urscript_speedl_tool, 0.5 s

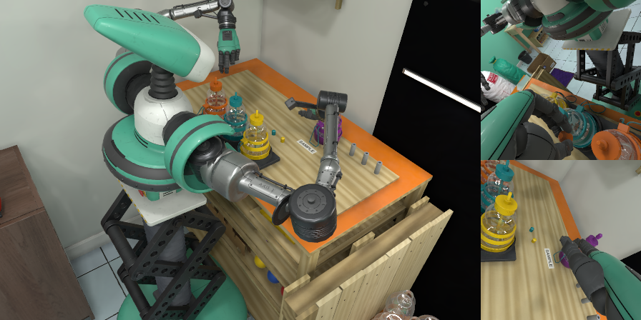R 235 751 962, 0 100 1, 8 -1 100, 30, tips 55 104 75, 27 143 97, 4 153 102, -17 145 98, -40 123 86. L -46 718 1309, 1 100 0, -6 0 100, 7, tips 16 -34 124, 24 -55 125, 6 -58 126, -10 -43 56, -22 -41 51. Base. Camera 1848, 1 66 75, 100 -2 0

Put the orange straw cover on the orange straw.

speedl(in_tool([0.000, 0.000, 0.000, 0.00, 0.00, 0.00]), a=5) # right
rq_move(176) # right
set_thumb([0.000, 0.000, 0.000]) # right
set_index([0.000, 0.000, 0.000]) # right
set_middle([0.000, 0.000, 0.000]) # right
set_ring([0.000, 0.000, 0.000]) # right
set_little([0.000, 0.000, 0.000]) # right
speedl(in_tool([0.058, 0.038, 0.034, -0.01, 0.00, -0.03]), a=5) # left
rq_move(255) # left
set_thumb([0.000, 0.000, 0.000]) # left
set_index([0.000, 0.000, 0.000]) # left
set_middle([0.000, 0.000, 0.000]) # left
set_ring([0.000, 0.000, 0.000]) # left
set_little([0.000, 0.000, 0.000]) # left
set_base([0.000, 0.000, 0.000])
